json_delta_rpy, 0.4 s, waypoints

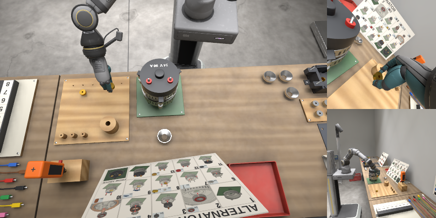R 514 -306 136, 1 -1 -100, 97 22 1, 11, tips 13 23 105, 13 57 105, 5 37 54. Base. Camera 781 -99 674, -35 -2 -94, -9 100 1

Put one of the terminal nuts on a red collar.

{"arm": {"position": {"x": -10.7, "y": 108.4, "z": 71.1}, "rotation": {"roll": 0.4, "pitch": 0.0, "yaw": 28.8}, "grip": 0.00, "thumb": {"thumb_x": 0.8, "thumb_y": 8.5, "thumb_z": -1.9}, "index": {"index_x": 0.8, "index_y": -7.6, "index_z": -1.4}, "middle": {"middle_x": 0.0, "middle_y": 0.0, "middle_z": -0.1}}, "base": {"forward": 0.1, "left": 0.1, "turn_left": 0.0}}
